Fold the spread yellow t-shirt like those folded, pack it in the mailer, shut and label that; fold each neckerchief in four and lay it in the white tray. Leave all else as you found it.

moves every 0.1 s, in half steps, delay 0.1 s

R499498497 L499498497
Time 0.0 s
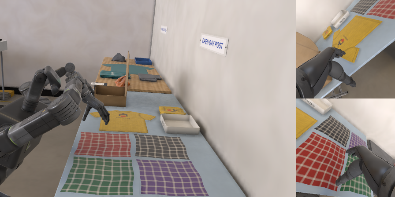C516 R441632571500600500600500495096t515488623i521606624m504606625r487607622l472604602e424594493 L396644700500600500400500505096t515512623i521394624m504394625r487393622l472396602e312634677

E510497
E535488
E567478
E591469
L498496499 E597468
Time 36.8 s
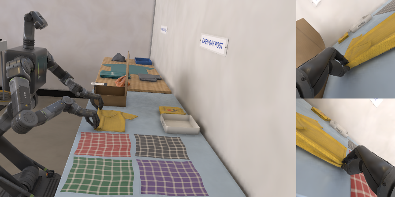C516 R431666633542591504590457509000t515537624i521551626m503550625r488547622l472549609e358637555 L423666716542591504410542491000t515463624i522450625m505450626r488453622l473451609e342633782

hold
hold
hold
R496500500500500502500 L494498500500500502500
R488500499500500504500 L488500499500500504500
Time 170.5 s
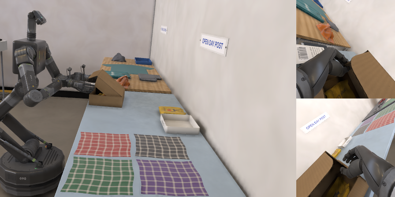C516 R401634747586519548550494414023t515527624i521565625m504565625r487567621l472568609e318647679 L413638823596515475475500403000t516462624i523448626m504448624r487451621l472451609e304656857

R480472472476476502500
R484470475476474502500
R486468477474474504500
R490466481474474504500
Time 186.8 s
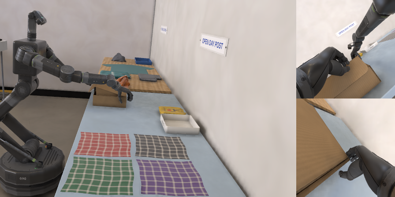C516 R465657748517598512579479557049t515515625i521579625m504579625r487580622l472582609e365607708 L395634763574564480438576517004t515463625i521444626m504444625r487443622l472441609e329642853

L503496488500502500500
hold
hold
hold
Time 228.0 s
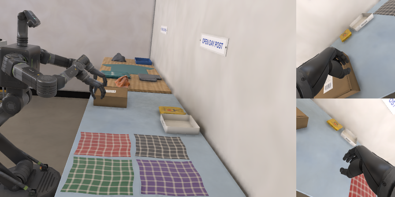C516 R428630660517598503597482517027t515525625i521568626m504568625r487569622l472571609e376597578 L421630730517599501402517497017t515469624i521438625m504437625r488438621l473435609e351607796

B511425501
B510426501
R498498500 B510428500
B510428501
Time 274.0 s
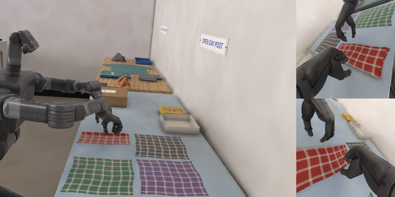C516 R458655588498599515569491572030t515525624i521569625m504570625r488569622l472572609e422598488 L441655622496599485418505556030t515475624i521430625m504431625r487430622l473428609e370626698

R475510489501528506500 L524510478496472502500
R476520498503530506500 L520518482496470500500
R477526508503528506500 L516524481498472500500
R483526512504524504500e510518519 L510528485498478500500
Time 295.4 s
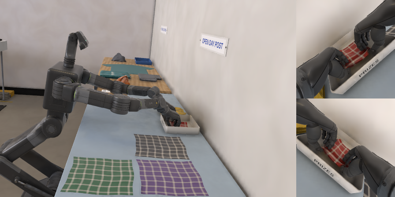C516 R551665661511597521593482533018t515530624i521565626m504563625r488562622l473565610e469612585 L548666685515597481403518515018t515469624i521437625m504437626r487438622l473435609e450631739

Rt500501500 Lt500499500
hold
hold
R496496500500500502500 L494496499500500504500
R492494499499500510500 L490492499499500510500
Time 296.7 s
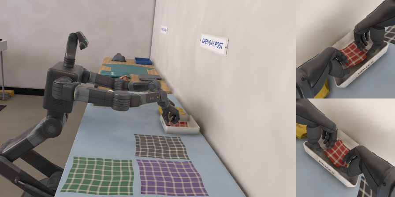C516 R546657660500598520594493533016t515531624i521562626m504563625r488562622l472565609e469608585 L544657685503598480401506514016t515469624i521438625m504437625r487437622l473435609e452626739

R494468499 L494468499
R496474500 L496474500
R492478495498498502500 L492478505502502500500
R487478487496494502500e497484490 L481476512504506502500
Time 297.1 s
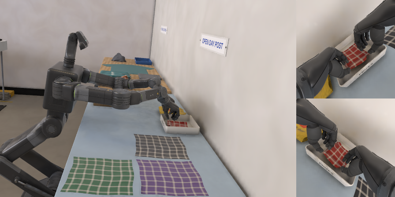C516 R546651660500598520594493533016t515531624i521562626m504563625r488562622l472565609e469605584 L543651685503598480401506514016t515469624i521438625m504437625r487437622l473435609e452624739

R478470474494488501500e494478475 L466468523506510503500
R471460463492484501500 L451460530508514503500e486482543
R466454457490482501500 L443454535508518503500e484478549
R466450457490482501500 L443452535510520503500
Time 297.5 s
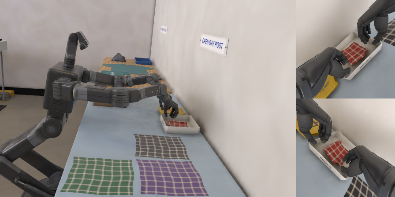C516 R542645654497599515591496541016t515531624i521562626m504563625r488562622l472565609e468601579 L536645690501599485403504522016t515469624i521438625m504437625r487437622l473435609e450621745

R469458461492484503500 L449458534508516505500
R477466470494488501500 L462468525508512505500
R486478481496492502500 L475480516504508502500
L488488505
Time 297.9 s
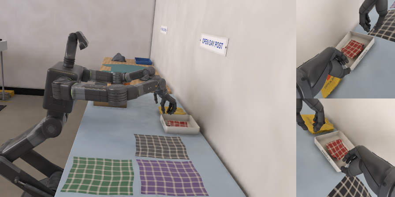C516 R536638647495599510586499550016t515531624i521562626m504563625r488562622l472565609e465597572 L527638696497599490405500532016t515469624i521438625m504437625r487437622l473435609e447618753

R496496498
hold
hold
L498498500
B498496500
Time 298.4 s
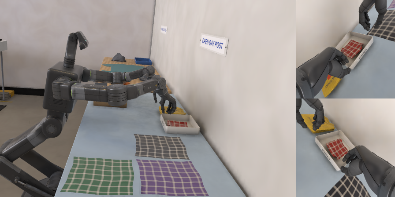C516 R536637646495599509586500551016t515531624i521562626m504563625r488562622l472565609e465596571 L526637696497599490406500533016t515469624i521438625m504437625r487437622l473435609e446617754

B496490500
B493482500
B490474500
B486466500
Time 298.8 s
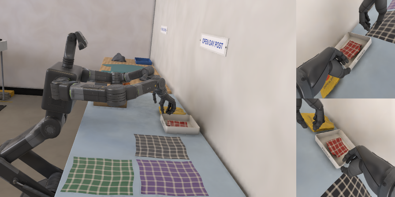C516 R535637642495599509586500551016t515531624i521562626m504563625r488562622l472565609e464596567 L525637692497599490406500533016t515469624i521438625m504437625r487437622l473435609e445617750

B483459500
B481453499
B479448499
B477443499
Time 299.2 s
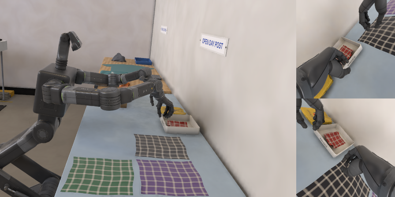C516 R529637624495599509586500551016t515531624i521562626m504563625r488562622l472565609e459596550 L519637673497599490406500533016t515469624i521438625m504437625r487437622l473435609e441617733

B475438500
B474435500
B473433500
B472431499
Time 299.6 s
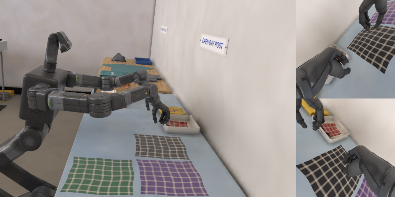C516 R522637597495599509586500551016t515531624i521562626m504563625r488562622l472565609e452596525 L512637646497599490406500533016t515469624i521438625m504437625r487437622l473435609e433617708

B471430499
B471429499
B472432500
B473432500
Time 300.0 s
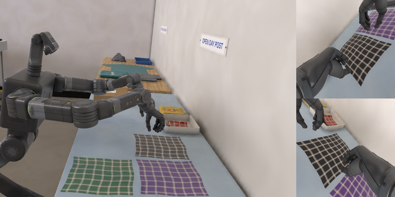C516 R513637566495599509586500551016t515531624i521562626m504563625r488562622l472565609e443596495 L503637616497599490406500533016t515469624i521438625m504437625r487437622l473435609e425617678

B474436499
B475439499
B477443499
B479448500
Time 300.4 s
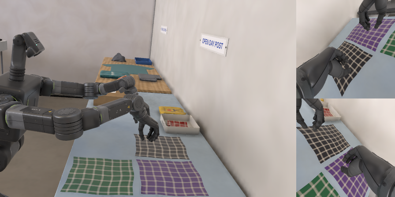C516 R505637539495599509586500551016t515531624i521562626m504563625r488562622l472565609e434597467 L495637588497599490406500534016t515469624i521438625m504437625r487437622l473435609e417617650

B482454500
B484460500
B486466500
B489474500
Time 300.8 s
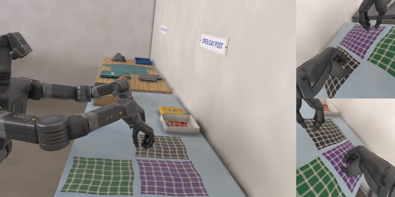C516 R499637520495599510586500551016t515531624i521562626m504563625r488562622l472565609e429597447 L490637569497599490406500534016t515469624i521438625m504437625r487437622l473435609e411617630

B493481500
B496489500
hold
hold
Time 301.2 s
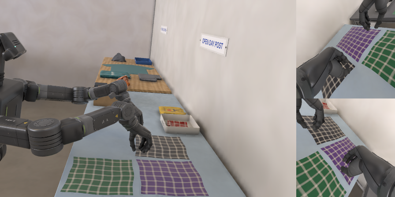C516 R497637512495599510586500551016t515531624i521562626m504563625r488562622l472565609e426597438 L488637562497599490406500534016t515469624i521438625m504437625r487437622l473435609e408617621

hold
hold
hold
hold
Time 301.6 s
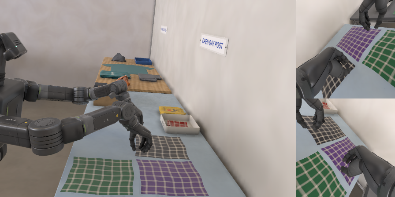C516 R497637513495599509586500551016t515531624i521562626m504563625r488562622l472565609e426597438 L488637563497599490406500533016t515469624i521438625m504437625r487437622l473435609e408617621

hold
hold
R496498502500494500500t500498500i500502500m500502500r500503500l500502500 L482500495500506500500t500502500i500498500m500499500r500498500l500498500
R494500502498486498500t500492500i500508500m500507500r500508500l500508500 L467500487500514498500t500508500i500493500m500493500r500492500l500493500
R492504501498478498500m500507500r500508500 L447504480502522498500i500493500m500493500l500493500
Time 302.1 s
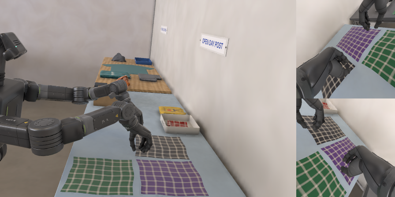C516 R497637513495599509586500552017t515531624i521563626m504563625r488563622l472565609e426597438 L487637562497599490406500535017t515469624i521437625m504437625r487437622l473434609e408617621

R492506501498474498500 L438506475502528498500i500495500
R490508501498472498500 L434510471502530498500
R490510501498472498500 L435510467502530498500
R490512501498470498500 L437512465502530498500
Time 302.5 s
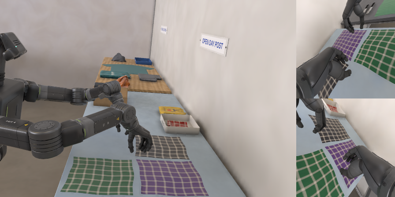C516 R496639513495600507576500565031t515524624i521570626m504570625r488571622l472572609e426599438 L476639557497600492414501551031t515476624i521430625m504430625r487430622l473428609e405621625

R492512501498470498500 L437512463502532500500
R492514501498472498500 L439514461502532500500
R492514501498472498500 L441516459502530498500
R490518501498470498500 L443516459502530498500
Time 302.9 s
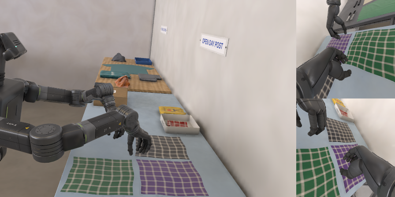C516 R494641514495600505561499579032t515523624i521570626m504570625r488571622l472572609e427603439 L464642550496600495427501568031t515476624i521430625m504430625r487429622l473428609e403624626

R490518501498470496500 L441518457502532498500
R490520501498472496500 L443518457502532498500e505508490
R490520501498472498500e505510514 L446520453502530498500
R490518503498472498500 L446520449502528498500
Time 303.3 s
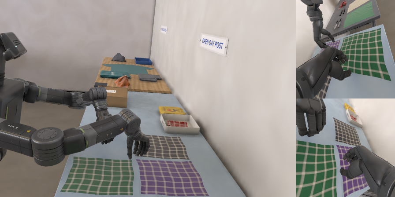C516 R493646514497600502544499590032t515523624i521570626m504570625r488571622l472572609e427606440 L453646541497600497443501582031t515476624i521430625m504430625r487429622l473428609e404627625

R490520501498472498500 L443520441500530498500
R490524501500472498500 L441524433500530498500
R490524501502472498500 L442524427500530498500
R490528501500472498500 L446528425500528498500
